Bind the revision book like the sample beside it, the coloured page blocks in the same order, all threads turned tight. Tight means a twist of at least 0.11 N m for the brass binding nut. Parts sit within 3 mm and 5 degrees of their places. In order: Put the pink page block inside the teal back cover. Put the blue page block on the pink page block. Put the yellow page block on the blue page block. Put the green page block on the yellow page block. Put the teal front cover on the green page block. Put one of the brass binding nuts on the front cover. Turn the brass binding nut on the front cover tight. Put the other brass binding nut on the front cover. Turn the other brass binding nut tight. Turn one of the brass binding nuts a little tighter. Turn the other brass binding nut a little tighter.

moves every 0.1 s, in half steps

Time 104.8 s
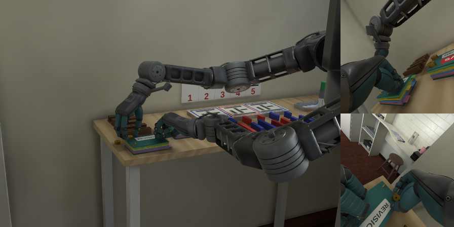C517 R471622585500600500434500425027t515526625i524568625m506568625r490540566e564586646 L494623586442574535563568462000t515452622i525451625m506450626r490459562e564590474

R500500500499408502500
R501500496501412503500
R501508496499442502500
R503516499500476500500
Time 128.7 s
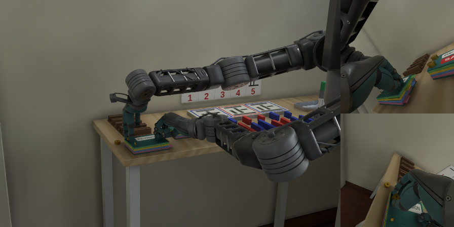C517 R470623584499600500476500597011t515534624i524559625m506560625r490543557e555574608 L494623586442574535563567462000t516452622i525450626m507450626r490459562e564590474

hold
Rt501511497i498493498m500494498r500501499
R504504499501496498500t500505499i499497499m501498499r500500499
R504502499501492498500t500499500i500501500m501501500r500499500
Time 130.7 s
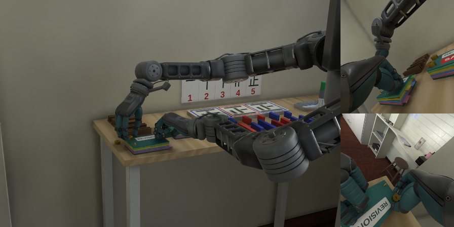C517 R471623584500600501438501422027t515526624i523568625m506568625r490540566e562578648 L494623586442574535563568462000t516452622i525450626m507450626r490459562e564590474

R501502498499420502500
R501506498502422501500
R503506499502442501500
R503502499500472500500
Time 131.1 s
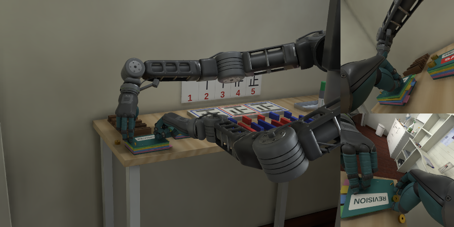C517 R471623584500600500489500401027t515526624i523568625m506568625r490540566e556574633 L494623586442574535563567462000t516452622i525450626m507449626r490459562e564590474

hold
hold
Ri500499500
R502500501500504500500t500504500i500495500m500496500
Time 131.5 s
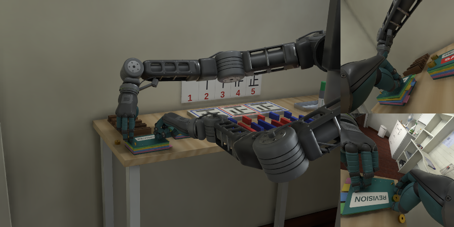C517 R471623584500600500490500401026t515526624i523567625m506568625r490540566e555573632 L494623586442574535563568462000t516452622i525450626m507449626r490459562e564590474

R502500501500508500500
R502502501500510500500i500495500m500496500
R503502499500510500500t500503500i500496500m500496500
R503502499500510500500t500500501m500496500
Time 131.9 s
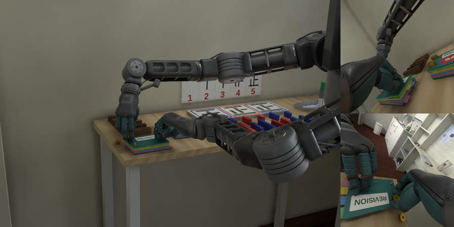C517 R471623584500600500482500402017t515530624i523561626m506562625r490540566e556575635 L494623586442574535563568462000t516452622i525450626m507449626r490459562e564590474

R502500501500514500500t501504499i500498499m500499499
R500500500500540500500t501511497i499495498m500497498r500500498e518510550
R502502501500570500500t502518494i499493497m499494497r500500497
R504502499498582499500t501514495i499494498m499495498r500500497
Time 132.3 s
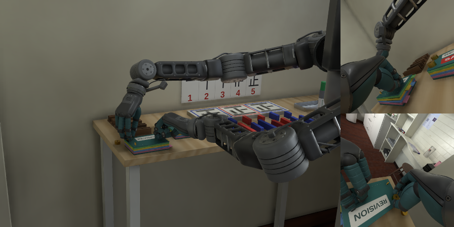C517 R471623584500600501448501415011t514534623i523559625m506560624r490540563e560577645 L494623586442574535563568462000t516452622i525450626m507449626r490459562e564590474

R503502499496582499500t502514495i499493497m500495498r500500497
R503502499497582497500t503515495i499491497m500494498r500500497e514506528
R503500499499584497500t503516494m500493497r500500497
R503502499499586497500t504518494i498490497m500491497r500500497
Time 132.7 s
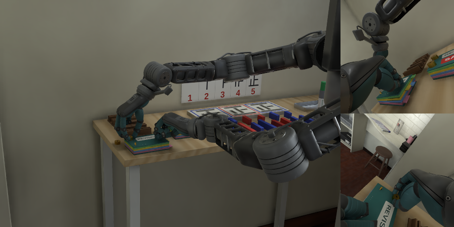C517 R471623584500600500408500460010t514534623i524559625m506560624r490540560e563578652 L494623586442574535563567462000t516452622i525450626m507450626r490459562e564590474

R503502497499592497500i497489496r500501497
R503504497501598498500
R503504499501602498500t504516494i498490496r500501498
R503504499501604498500t504515495i498490497r500501499
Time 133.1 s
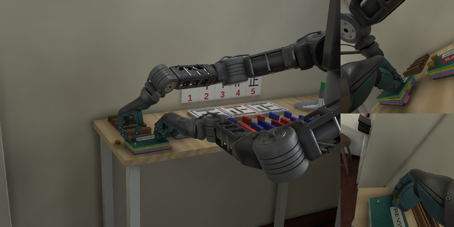C517 R470623584499600500405499531010t514534623i524558625m506560624r490541557e560580643 L494623586442574535563567462000t516452622i525450626m507449626r490459562e564590474

R503504499501604498500t504514496i498491497m500493497r500501499
R503504499499604496500r500502499
R504504499499598496500t504513496i498493497m499494497e479478388
R504506499501588496500t504512496i499494498m499495498
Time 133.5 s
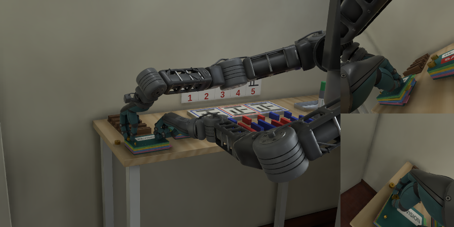C517 R470623584499600500450500587011t515533624i523558625m506559624r490543556e555578622 L494623586442574535563567462000t516452622i525450626m507450626r490459562e564590474

R504506499501576498500t503511497m500496498
R506504500501544498500t503512497
R506504500501516498500t503514496i498492498m500495498
Ri498492497
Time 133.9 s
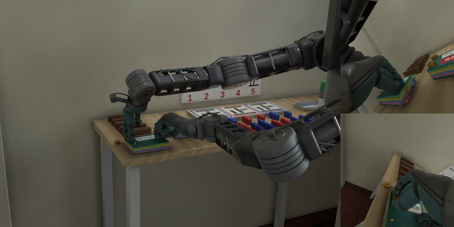C517 R470623584499600500476499597011t515533624i524558625m506559624r490544556e554573608 L494623586442574535563568462000t516452622i525450626m507450626r490459562e564590474

Rt503513496
R504504499499498497500t502508498i499495498m500497499
R504504499499494497500t501502500i500499500m500499500
R504502499501492498500t500499500i500501500m500501500
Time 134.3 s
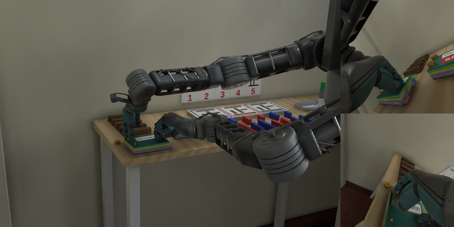C517 R470623584499600500475500597012t515533624i524559625m506560624r490544556e554573608 L494623586442574535563568462000t516452622i525450626m507450626r490459562e564590474

R504500499501490498500t500497500i500503500m500504500
R504500499500482500500t500495500i500506500m500506500
R503500499500454500500t500494500i500508500m500508501r500498504
R502502501500424500500t500496500m500504501r500499505e506524599
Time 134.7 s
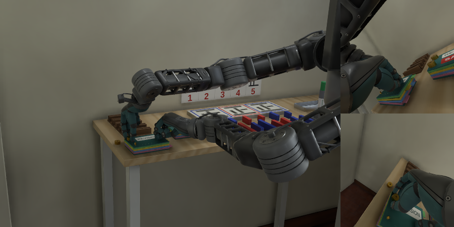C517 R470623584500600500450500587025t515527624i524567625m506567625r490542558e555576616 L494623586442574535563568462000t516452622i525450626m507449626r490459562e564590474

R504500501500408500500i500503500r500499505
R504500501500400500500r500499505
R503500499500396500500r500499505e526506603
R502500501500396500500m501500500r500499504
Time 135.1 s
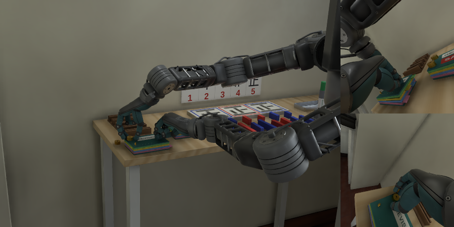C517 R471623584500600501405500530027t515526624i524568625m506567625r490541564e559579639 L494623586442574535563568462000t516452622i525450626m507449626r490459562e564590474

R502500501497398501500
R502498501497400501500
R500498500499406502500e511482539
R497498501499412502500
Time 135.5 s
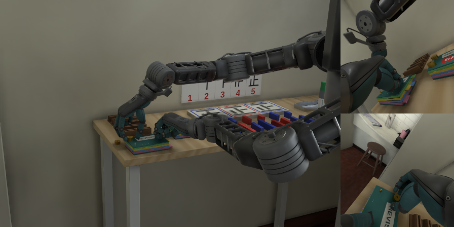C517 R471623584500600501409500459027t515526624i524568625m507567625r490541566e563578651 L494623586442574535563568462000t516452622i525450626m507449626r490459562e564590474

R497496501497416501500
R500498500498420499500
R500500500500420500500
R500502500499420502500
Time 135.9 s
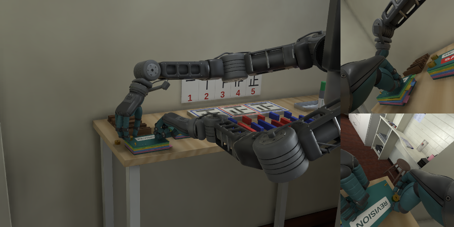C517 R471623584500600500449500414027t515526624i524568625m507567625r490541566e561577648 L494623586442574535563568462000t516452622i525450626m507449626r490459562e564590474

R501504498499422502500
R501506498501426503500
R501504498502452501500
R503502499502482501500
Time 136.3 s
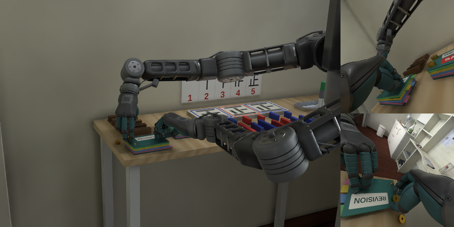C517 R471623584500600500489500401027t515526624i524568625m507567625r490541566e555573633 L494623586442574535563567462000t516452622i525450626m507449626r490459562e564590474

hold
R501502503500500500500
hold
hold
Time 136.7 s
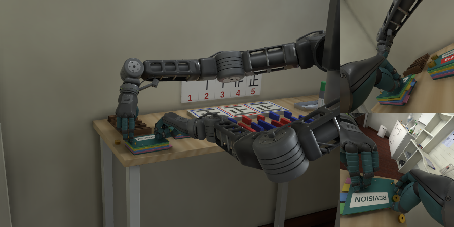C517 R471623584500600500490500401027t515526624i524568625m507567625r490541566e555573632 L494623586442574535563568462000t516452622i525450626m507449626r490459562e564590474

R503500499500504500500t500504500i500496500m500496500
R503500499500508500500i500495500
R503502499500510500500t500504500i500495500m500495500
R502502501500510500500t500499500i500495500m500496500
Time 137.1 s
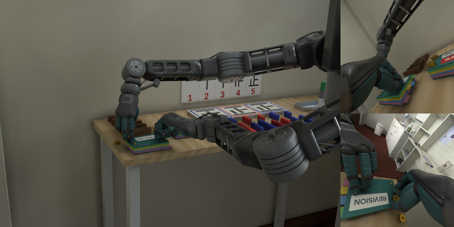C517 R471623584500600500484500401019t515529624i524563625m507563625r490541566e556574635 L494623586442574535563568462000t515452622i525450626m507449626r490459562e564590474

R502502501500508500500t500503500i499499500m500499500
R503502499500514500500t501511497i499496498m499496498r500500498
R503500499501542498500t502519494i499492497m499493496r500500497e518510550
R502500501499570497500t502522492i499491497m499491496
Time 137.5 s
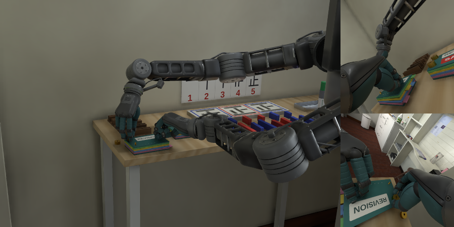C517 R471623584500600501462501408012t515533623i524559624m506560624r490541563e558576641 L494623586442574535563568462000t515452622i525450626m507449626r490459562e564590474

R503500499498580499500r500500497
R503500499498582499500r500500497
R503500497498582499500t503518494m500491497
R503500497498582499500m500491496r500500497
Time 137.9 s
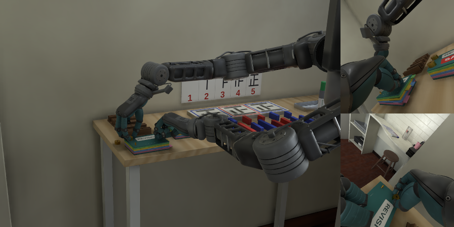C517 R471623584500600501416500446011t514534623i524559624m506560624r490541560e563577652 L494623586442574535563567462000t515452622i525450626m507449626r490459562e564590474

R503502499498582499500i498492498m500490496
R503502499499588497500
R503502499499598496500t504516494i498492497r500501498
R501504498499602497500
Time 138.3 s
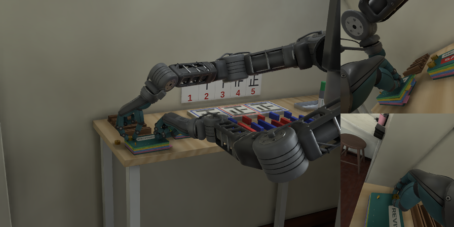C517 R471623584500600500401500511011t514534623i523559625m506560625r490541557e561578648 L494623586442574535563567462000t516452622i525450626m507449626r490459562e564590474

R503504499501604498500t503514495i499493497m500491496
R502504501501604496500i499494498m500492497r499501499
R502504501501604496500
R504504501501600498500r500501499
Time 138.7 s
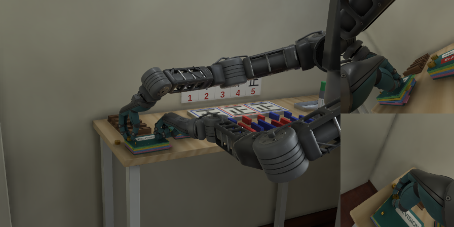C517 R470623584499600500435500576011t514534623i524559624m506560624r489543556e556578629 L494623586442574535563568462000t516452622i525450626m507449626r490459562e564590474

R504504499501590498500
R504504499501578496500
R504504499501548498500t503513496m500493497
Rt503515495m500492496
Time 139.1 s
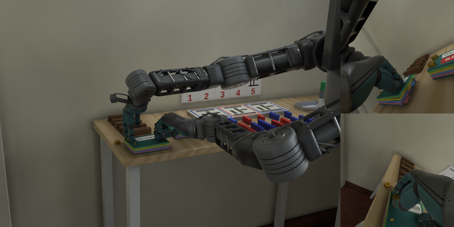C517 R470623584499600500476499597011t515534623i524559624m506560625r490543556e554573608 L494623586442574535563567462000t516452622i525450626m507449626r490459562e564590474

hold
hold
R504502499499496497500t502512496i499495498m500494497
R504502499499492497500t501504499i499498499m500498499
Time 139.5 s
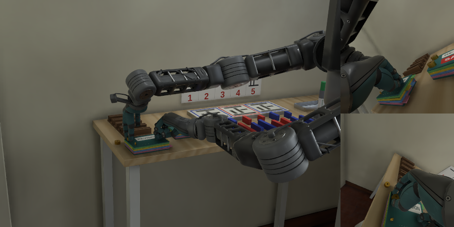C517 R470623584500600500474500597011t516534623i524559624m506560624r490543556e554573608 L494623586442574535563567462000t516452622i525450626m507449626r490459562e564590474

R504500501500490500500t500499500i500501500m500501500
R504500501500484500500t499497500i500503500m500503500e496504526
R503500499500456500500t499495500i500504500m500505500
R502500501500428500500i500503500
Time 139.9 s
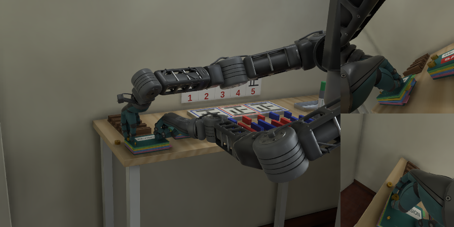C517 R470623584500600500451500587020t515529624i524563625m506564624r490543556e554575616 L494623586442574535563567462000t516452622i525450626m507449626r490459562e564590474

R504502501500410500500t500498500m500503500r500500501e513518611
R502500501500400500500t500498500i500502500r500498505
R503500499500396500500i500503501m500502501r500497506
R503500499499396502500t500498501r500498507
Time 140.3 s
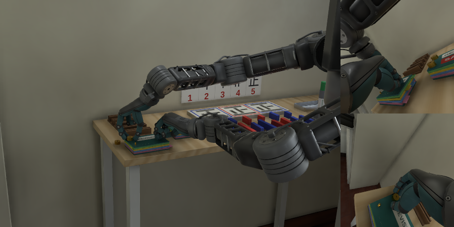C517 R471623584500600501405500532025t515527624i524567625m506567625r490540561e558579638 L494623586442574535563568462000t515452622i525450626m507449626r490459562e564590474

R502498501497398501500r500499505e524496575
R502498501498400499500r500500504
R500496500497406501500e511484539
R498498499497414501500
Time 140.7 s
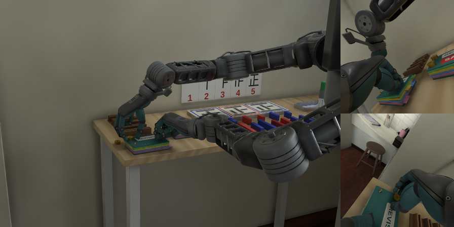C517 R471623584500600501408501461027t515526625i524567626m506567625r490540566e563577651 L494623586442574535563568462000t516452622i525450626m507449626r490459562e564590474

R497498501499420502500
R498500499499420502500
R498500499499420502500
R500500500499420502500
